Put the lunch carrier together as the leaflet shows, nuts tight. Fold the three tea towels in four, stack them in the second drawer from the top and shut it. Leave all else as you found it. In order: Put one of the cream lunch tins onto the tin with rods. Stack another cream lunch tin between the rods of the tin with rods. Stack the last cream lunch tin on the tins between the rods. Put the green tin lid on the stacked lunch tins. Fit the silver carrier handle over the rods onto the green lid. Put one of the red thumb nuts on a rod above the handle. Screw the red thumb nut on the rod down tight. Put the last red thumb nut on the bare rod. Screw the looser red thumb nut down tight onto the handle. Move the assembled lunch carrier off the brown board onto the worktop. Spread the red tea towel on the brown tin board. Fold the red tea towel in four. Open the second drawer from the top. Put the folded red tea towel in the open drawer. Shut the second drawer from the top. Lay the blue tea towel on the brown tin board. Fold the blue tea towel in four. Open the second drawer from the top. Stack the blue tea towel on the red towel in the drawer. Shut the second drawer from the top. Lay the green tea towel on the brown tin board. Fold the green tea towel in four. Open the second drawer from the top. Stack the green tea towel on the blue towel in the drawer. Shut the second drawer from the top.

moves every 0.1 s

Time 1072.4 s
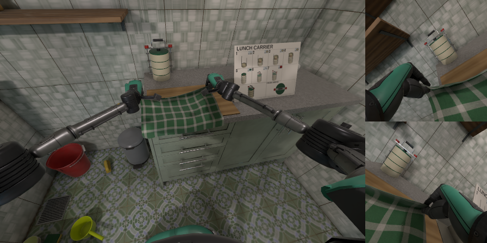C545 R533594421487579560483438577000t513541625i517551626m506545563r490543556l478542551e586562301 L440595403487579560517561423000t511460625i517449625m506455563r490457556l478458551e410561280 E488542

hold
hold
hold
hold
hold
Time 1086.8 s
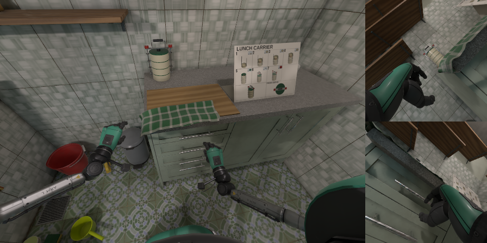C545 R529648354481553583488415552016t515525624i515569625m506544574r490540566l479539559e590593255 L426618359495561579478576439033t515487624i515420625m506456574r490460566l478461560e383569242 E488542

L498516533487507507500e516517513
L500515529488509504500e518517512
L501512524489511500500e520517512
L503509519491513497500e521517511
L505505514495515494500e522517510
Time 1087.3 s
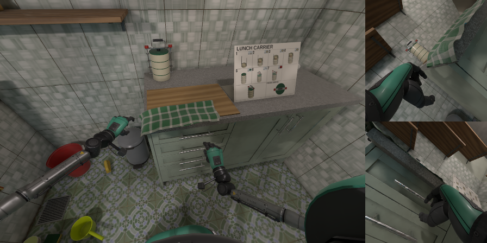C545 R529648354481553583488415552016t515525624i515569625m506544574r490540566l479539559e590593255 L427626373505577564463561430033t515487624i515420625m506456574r490460566l478461560e393578249 E488542

L506502508499515491500e522516509
L507496504503514488500
L506494499506513487500
L505492496510511486500
L503492493512509486500
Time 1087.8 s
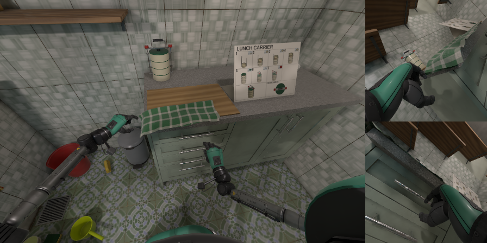C545 R529648354481553583488415552016t515525624i515569625m506544574r490540566l479539559e590593255 L432624374537568563461573444033t515487624i515420625m506456574r490460566l478461560e405586252 E488542

L501491492514506486500
L498491491514504487500
L497493490513502489500
L497495490511500491500
L498496492509499493500
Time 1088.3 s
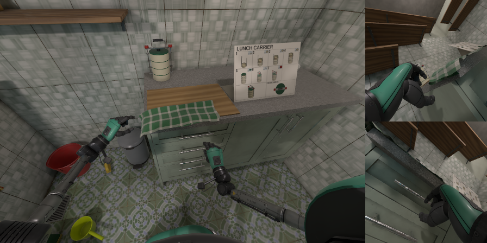C545 R529648354481553583488415552016t515525624i515569625m506544574r490540566l479539559e590593255 L432620370553541574476591466033t515487624i515420625m506456574r490460566l478461560e413590253 E488542

L498496495506499495500
L498498497503500497500
hold
hold
L502500502
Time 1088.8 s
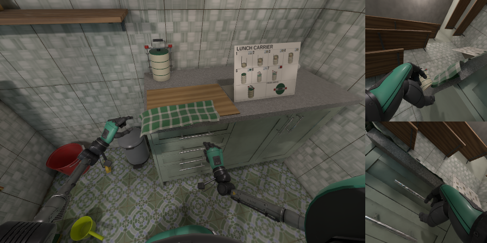C545 R529648354481553583488415552016t515525624i515569625m506544574r490540566l479539559e590593255 L431618368555534576480594472033t515487624i515420625m506456574r490460566l478461560e415591254 E488542

L504500503
L506500506
L509500509
L511500512
L513500513
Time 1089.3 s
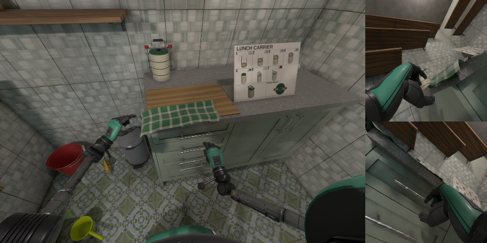C545 R529648354481553583488415552016t515525624i515569625m506544574r490540566l479539559e590593255 L435619372555534576480594472033t515487624i515420625m506456574r490460566l478461560e418590258 E488542

L514500514500500501500
L514500514
L513501514
L513501514t501499500i500501500
L511498513
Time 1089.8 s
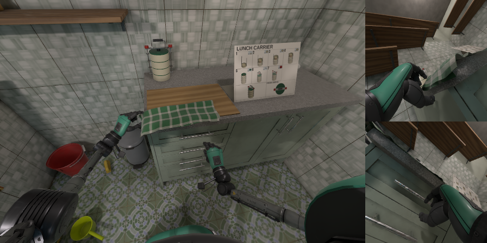C545 R529648354481553583488415552016t515525624i515569625m506544574r490540566l479539559e590593255 L442619380555534576480594472033t515487624i515420625m506456574r490460566l478461560e424584269 E488542

L509495510t500498500i500502500
L505492505t500495500i500504500
L502489501t500498500i500502500
L501487499501500500500t501496500i500503500
L500487499t502490499i500508499m500500498r500500498l501500498
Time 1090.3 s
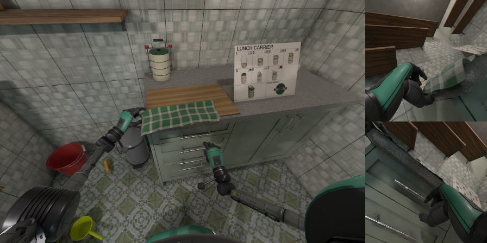C545 R529648354481553583488415552016t515525624i515569625m506544574r490540566l479539559e590593255 L445615382554535576479594472030t513485624i515423625m506456574r490460566l478461560e424584268 E488542

L501488498t502485498i501513498m500500497r500500497l501500497
L501489496t502485498i501512498m500500497r500500497
L502492492t503484497i501512497m500500497r500500497l501500497
L503494489t503491499i500505500m500500497r500500497
L504496488t503506502i499492502m500500502r500500502l500500503
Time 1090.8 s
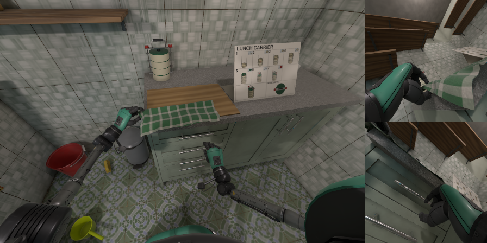C545 R529648354481553583488415552016t515525624i515569625m506544574r490540566l479539559e590593255 L445610379554535577479594472004t514468622i516440623m506457569r490460562l479461556e420589261 E488542

L502498488t501508503i499492503m500500505r500500505
L501498488t500507502i499493502m500500502r500500502l500500502e499510484
L501498488t500501500i499499500m500500502r500500502l500500501e500509484
L502499489l500500501e498506487
L502498491i500501500
